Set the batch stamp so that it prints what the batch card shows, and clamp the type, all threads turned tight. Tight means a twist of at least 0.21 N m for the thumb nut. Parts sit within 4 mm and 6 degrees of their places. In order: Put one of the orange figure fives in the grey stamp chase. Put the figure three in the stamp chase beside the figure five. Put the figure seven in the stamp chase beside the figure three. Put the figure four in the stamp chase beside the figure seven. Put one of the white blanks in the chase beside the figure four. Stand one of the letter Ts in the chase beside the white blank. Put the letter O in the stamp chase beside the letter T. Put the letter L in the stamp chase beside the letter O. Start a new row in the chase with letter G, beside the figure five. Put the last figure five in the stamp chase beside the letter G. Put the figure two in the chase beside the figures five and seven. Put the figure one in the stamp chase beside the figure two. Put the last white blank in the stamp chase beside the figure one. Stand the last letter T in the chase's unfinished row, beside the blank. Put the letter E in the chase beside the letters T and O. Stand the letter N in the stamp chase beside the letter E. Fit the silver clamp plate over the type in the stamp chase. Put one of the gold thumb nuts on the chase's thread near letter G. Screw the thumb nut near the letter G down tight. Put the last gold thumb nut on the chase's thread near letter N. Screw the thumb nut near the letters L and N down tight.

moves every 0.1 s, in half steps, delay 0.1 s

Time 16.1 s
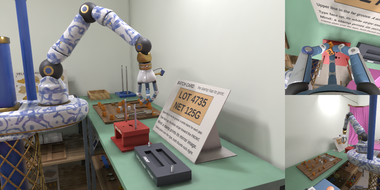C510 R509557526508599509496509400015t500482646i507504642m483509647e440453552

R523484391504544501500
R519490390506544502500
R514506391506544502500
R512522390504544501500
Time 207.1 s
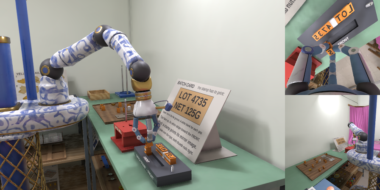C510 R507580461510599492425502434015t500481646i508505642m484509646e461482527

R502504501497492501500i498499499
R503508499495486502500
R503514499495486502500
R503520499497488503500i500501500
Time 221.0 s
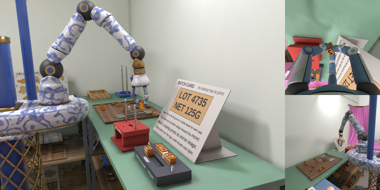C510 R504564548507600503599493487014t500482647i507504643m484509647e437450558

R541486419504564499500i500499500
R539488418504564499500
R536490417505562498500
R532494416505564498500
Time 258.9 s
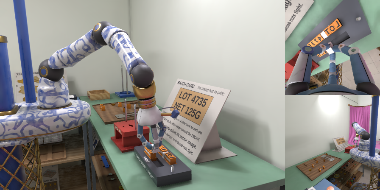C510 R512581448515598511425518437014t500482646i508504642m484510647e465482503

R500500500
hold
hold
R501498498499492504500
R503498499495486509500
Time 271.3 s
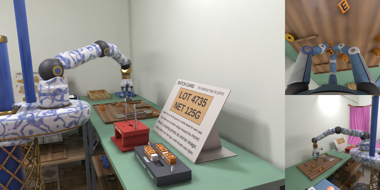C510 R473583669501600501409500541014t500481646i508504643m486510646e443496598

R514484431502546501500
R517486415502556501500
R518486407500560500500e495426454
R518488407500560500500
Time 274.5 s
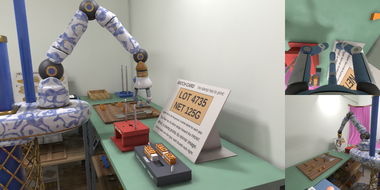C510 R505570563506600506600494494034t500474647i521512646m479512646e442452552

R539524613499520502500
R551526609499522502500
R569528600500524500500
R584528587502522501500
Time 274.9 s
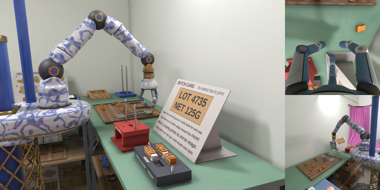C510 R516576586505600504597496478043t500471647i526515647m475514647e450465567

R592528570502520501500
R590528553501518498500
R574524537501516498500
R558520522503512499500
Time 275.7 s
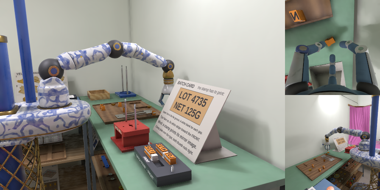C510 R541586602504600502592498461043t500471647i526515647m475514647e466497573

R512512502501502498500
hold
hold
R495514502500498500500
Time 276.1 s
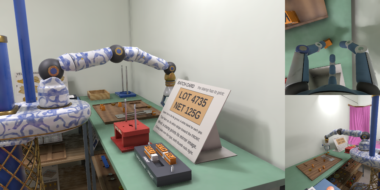C510 R543589602504600503591497460043t500471647i526515647m475514647e468503573

R492532504499496502500
R493538502
R496536501499498502500
R497532501
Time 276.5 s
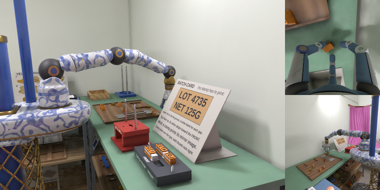C510 R542596602503600502592498462043t500471647i526515647m475514647e468508573

R500524500
R500514500
hold
hold
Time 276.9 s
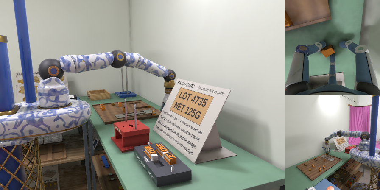C510 R542600603503600502592498462043t500471647i526515647m475514647e469510573

Rt500503500i498499500m502499500
Rt500509500i493496500m507496500
Rt500512500i490494500m510494500
Rt500512500i490494500m510494500
Rt500511500i489494500m511494500
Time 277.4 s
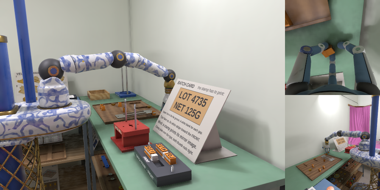C510 R542600603503600502592498462026t500480647i519511647m481511647e469510573

Rt500502499i499499499m502498499
Rt500504497i497498497m506495496
Rt500507495i495497495m510492493
Rt500509495i493496495m510491493
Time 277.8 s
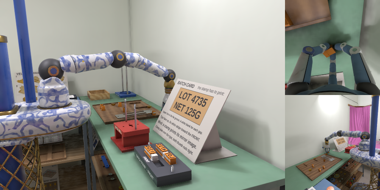C510 R542600603503600502592498462018t500482647i512507644m485511647e469510573

Rt500510496i493496497m510490494
Ri496498499
Rm509489495
Rt500508497i498499500m507490496
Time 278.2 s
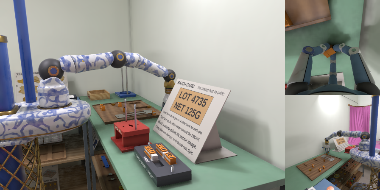C510 R542600603503600502592498462015t500483647i509505643m485511646e469510573

R500498500t500507497i499500500m505490496
R500484500
R500470500501502496500i500500499
R495462496509506486500m506490496
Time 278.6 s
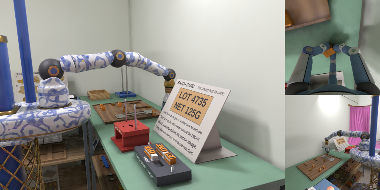C510 R542597603503600502592498462016t500483647i509506644m484511647e468509573

R487460493515508476500
R480460491523512466500t500508496i498499499m507489495
R477462488527514459500t500509496i497498499m508489495
R471474486530510456500t500510496i496497498m509488494
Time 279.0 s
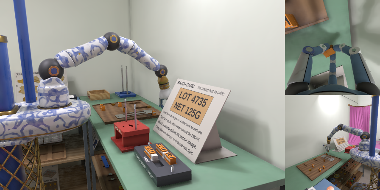C510 R540589602524596515587485453016t500483647i509506643m484510647e462487573

R470486483529506453500
R469494481527504452500i497498499
R467496484529502449500e555516337
R472500490530500449500e556554363
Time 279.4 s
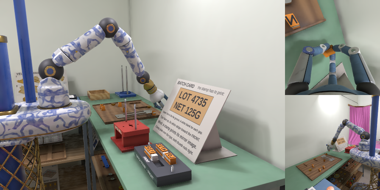C510 R534586597560573532574464443015t500483647i508505643m484510647e465473544

R476508496532498452500e553584402
R479520495530498456500e548598434
R481528493528498461500
R485528495522498467500
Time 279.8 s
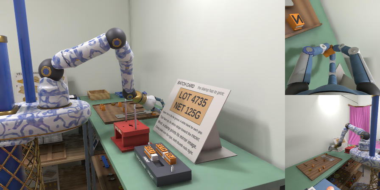C510 R530588596577546543562454437015t500482647i508505643m483510647e472485531

R489526494515498476500
R492518497509500486500
hold
hold
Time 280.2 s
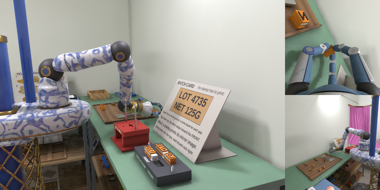C510 R528591596583530547556452432015t500482647i508505643m483510647e477500527

hold
hold
Ri498499499m509488494
hold
R501502498
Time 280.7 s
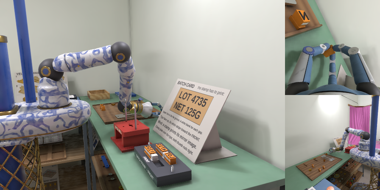C510 R528591596583530547556452432015t500482647i508505643m483509647e477501527

hold
R500500500
hold
hold
R500506500
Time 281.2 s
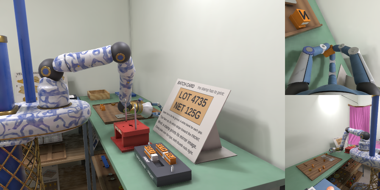C510 R528592596583530547556452432015t500482647i508505643m483509647e477501527

R500514500
R500518500
R500518500t500509496i499499499m509491495
R500512500t500504498m503496498
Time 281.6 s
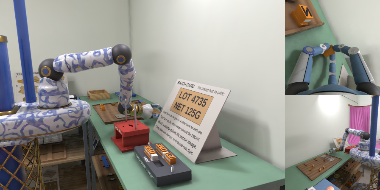C510 R528595596583530547556452432015t500482647i508505643m483509647e478504528

Rt500499500i501500500m499500500
Rt500499500i501501500m499500500
Rt500498500i502501500m499500500
Rt500498500i502502501m498501500
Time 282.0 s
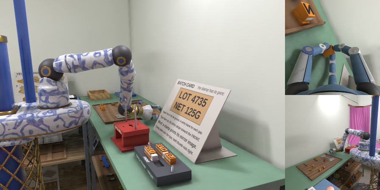C510 R528596596583530547556452432018t500481647i509506643m482511647e478505528

Rt500495500i505503501m496502500
Rt500491499i512507502m492505499
Rt500490499i515508502m492505499
Rm495503500
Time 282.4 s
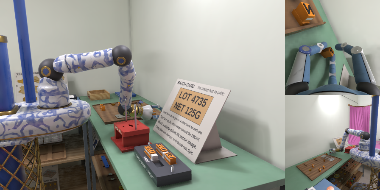C510 R528596596583530547556452432037t500472647i519512645m475514647e478505528

Ri508504501
hold
R498498499
R494488498
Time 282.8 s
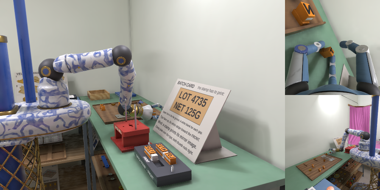C510 R528596596583530547556452432047t500468646i526516646m473516647e478505528

R489474494
R486462491
R484458490499500502500
R492460493490500516500
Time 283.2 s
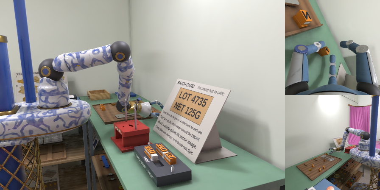C510 R525589594583531547556452433047t500468646i527516646m473516647e476497526

R501464498482500534500t500501500m502499499
R505472504473500548500t500505500i497498500m505497499
R509480505468500555500
R511484506470502555500t500505500m503498500
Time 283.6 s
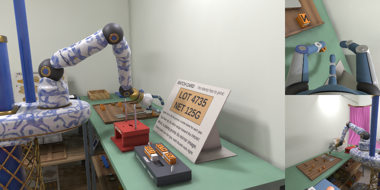C510 R526584594568562539570460440040t500472646i525515646m477513646e467475532

R509490503471504553500t500501500i499500500
R509496505474502550500t500504499i495497499m505497499
R513496511478502545500t500501500i498499500m501500500e439490663
R516498510477502541500t500503499i498498499m503499499e456524650
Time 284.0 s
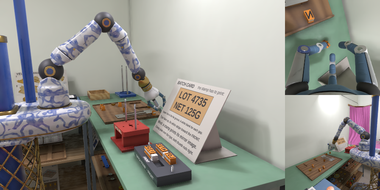C510 R527583595541588525581478445033t500476646i521513646m480512646e455465558

R514506507472502543500t500499501i501500501m498501501e482554619
R517514506468504548500
R516516503470504544500
R510512501478502533500
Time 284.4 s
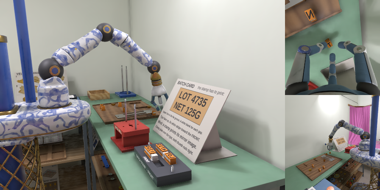C510 R529585597513599509584494447035t500475647i522513646m479512647e454475574

R504508499487500519500
R501504498495500509500
hold
R500500500
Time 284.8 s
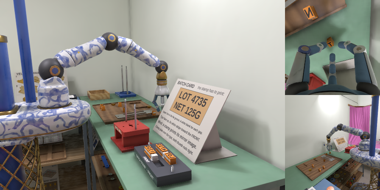C510 R529586597500600500585500447035t500475647i522513647m478512647e459487578

hold
hold
R501502503498496499500
hold
R501502503
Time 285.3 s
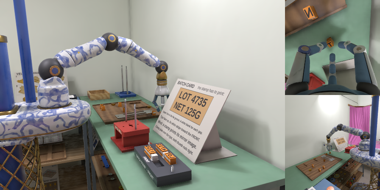C510 R529587597500600500585499448035t500475647i522513647m478512647e459487578

hold
hold
R500498500
hold
hold
R500498500
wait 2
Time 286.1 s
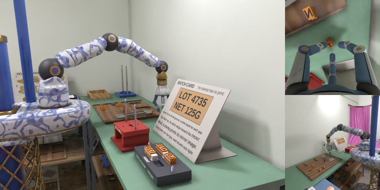C510 R529587597501600500585499448035t500475647i522513647m478512647e459488578

hold
R498512499
R498524499501498503500
R498532499
R501532498
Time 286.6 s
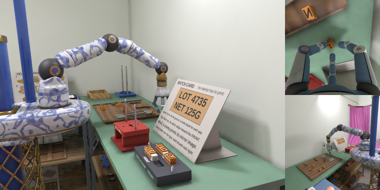C510 R529589597500600500586500449035t500475647i522513647m478512647e460489578

R500528500
R500522500
hold
R500504500
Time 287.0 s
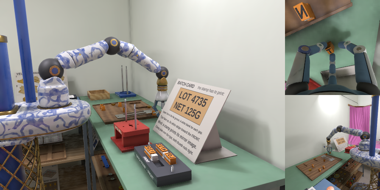C510 R529596597499600500586501449035t500475647i522513647m478512647e461493578

hold
Rt500504500i497499500m503499500
Rt500509500i493496500m508496500
Rt500513500i489494500m511494500
